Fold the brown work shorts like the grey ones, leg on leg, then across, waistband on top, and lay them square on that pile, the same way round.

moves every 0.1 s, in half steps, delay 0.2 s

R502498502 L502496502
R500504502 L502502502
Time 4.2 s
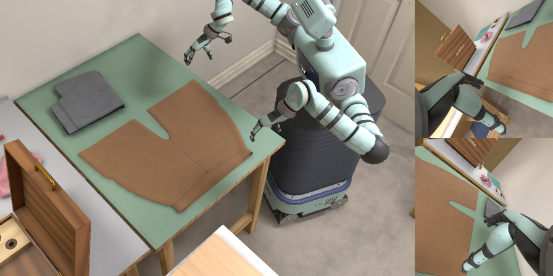C551 R490795581500600500406500467081t513490603i518589604m503590605e526757662 L549789480500600500594500534080t513510603i518411604m503410605e631772452

R500516500e490524497 L500516500e494516497
R498532500500500498500e484542497 L498532500500500498500e492528497
R496548500e480554496 L496546500e492540497
R496554500e480560498 L496552500e496544498
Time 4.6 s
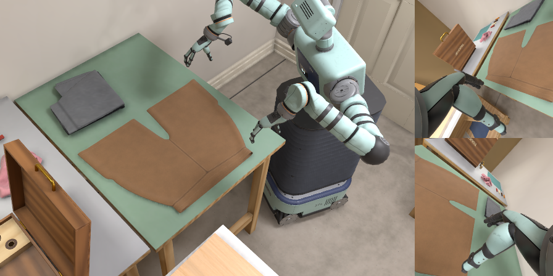C551 R490801580501600500406501467081t513490603i518589604m503590605e524762662 L548795480501600500594499534080t513510603i518411604m503410605e630775452

R500550502500500500500e478562500 L500550500500500500500e498546498
R504540502e480558498 L504540502e494544497
R504534502e482552498 L504534502e492544497
R504534502e480554496 L504534502e492546497
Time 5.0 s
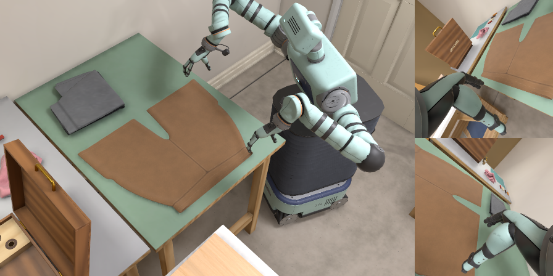C551 R489812580501600500406501467081t513490603i518589604m503590605e520775662 L547805479502600500594498534080t513510603i518411604m503410605e631784452

R502538502e478558496 L502538500e494546497
R502536502e480554496 L502536500e496542500
R502532502e480552496 L504534500e498538502
R504528502e480552494 L506530503e502536504
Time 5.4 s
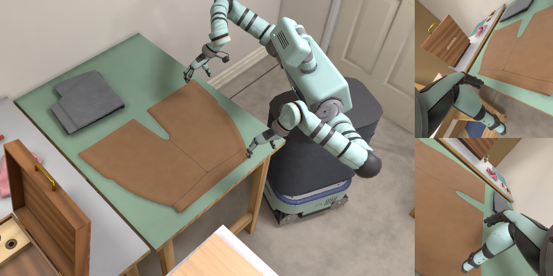C551 R489822580501600500406501467081t513490603i518589604m503590605e516787663 L547815479502600500594498534080t513510603i518411604m503410605e631793452

R506528503e480552494 L506528503e509526513
R506524503e480552494 L506524503e518514524
R506510503500500502500e484542495 L508510503500500502500e525502534
R506496505e492520495 L510496503e525486534
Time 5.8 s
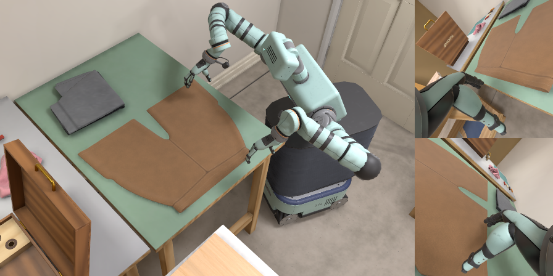C551 R490828580501600500406501467081t513490603i518589604m503590605e512798662 L548821480501600500594499534080t513510603i518411604m503410605e634798456

R506490503 L508492503500500502500e510484517
hold
R502502500500500500500
hold
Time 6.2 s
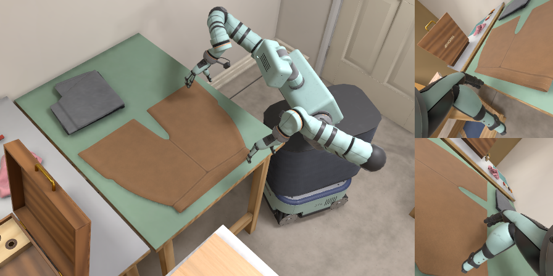C551 R491827581500600500406500467081t513490603i518589604m503590605e512800662 L549820480500600500594500534080t513510603i518411604m503410605e639795461

B500499501
B501494507
B502485518
B503475531
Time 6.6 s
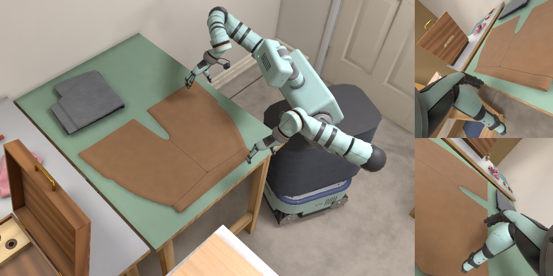C551 R490827580500600500406500466081t513490603i518589604m503590605e511800662 L549821480500600500594500534080t513510603i518411604m503410605e639795462

B505466542
B507458552
B508451560
B509445567
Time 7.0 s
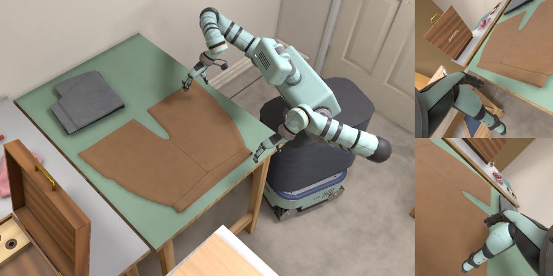C551 R485827575500600500411500455081t513490603i518589604m503590605e496800659 L557821483500600500589500546080t513510603i518411604m503410605e648795476

B510441572
B510440575
B511440575
B511440574
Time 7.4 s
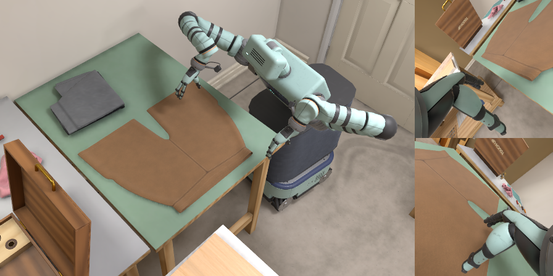C551 R478827565500600500423500436081t513490603i518589604m503590605e471800648 L568821491500600500577500564080t513510603i518411604m503410605e659795503

B510443570
B508448564
B507454557
B506461548
